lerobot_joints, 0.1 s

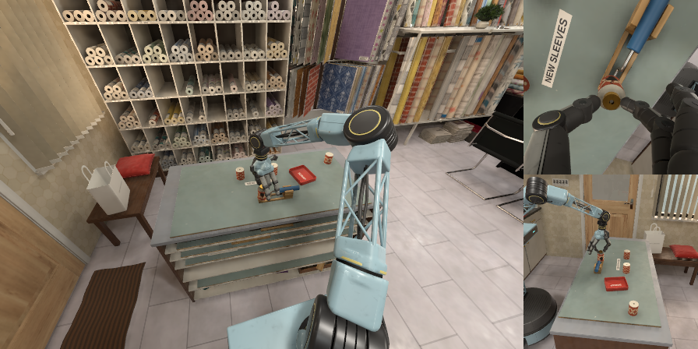R joints 40 57 60 93 -53 65 -164, 769 -30 966, -4 -1 -100, -94 -33 4, 31, tips 0 -29 175, 30 96 175, 0 26 177, -30 96 175. Torso joints 532. Base. Camera 22 180 1693, 74 -21 -64, -27 -96 0
{"j1.pos": 39.5, "j2.pos": 56.6, "j3.pos": 59.7, "j4.pos": 93.3, "j5.pos": -53.3, "j6.pos": 65.2, "j7.pos": -163.9, "grip.pos": 21, "thumb_x.pos": 0.0, "thumb_y.pos": -28.6, "thumb_z.pos": 174.6, "index_x.pos": 30.3, "index_y.pos": 96.1, "index_z.pos": 175.3, "middle_x.pos": 0.0, "middle_y.pos": 26.1, "middle_z.pos": 177.3, "ring_x.pos": -30.3, "ring_y.pos": 96.1, "ring_z.pos": 175.3, "t1.pos": 531.8, "forward.pos": 0.0, "left.pos": 0.0, "turn_left.pos": 0.0}

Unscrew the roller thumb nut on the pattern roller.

{"j1.pos": 39.5, "j2.pos": 56.6, "j3.pos": 59.7, "j4.pos": 93.3, "j5.pos": -53.3, "j6.pos": 65.2, "j7.pos": -163.8, "grip.pos": 26, "thumb_x.pos": 0.0, "thumb_y.pos": -31.6, "thumb_z.pos": 175.6, "index_x.pos": 30.3, "index_y.pos": 116.1, "index_z.pos": 164.3, "middle_x.pos": 0.0, "middle_y.pos": 30.6, "middle_z.pos": 177.5, "ring_x.pos": -30.3, "ring_y.pos": 116.1, "ring_z.pos": 164.3, "t1.pos": 531.8, "forward.pos": 0.0, "left.pos": 0.0, "turn_left.pos": 0.0}
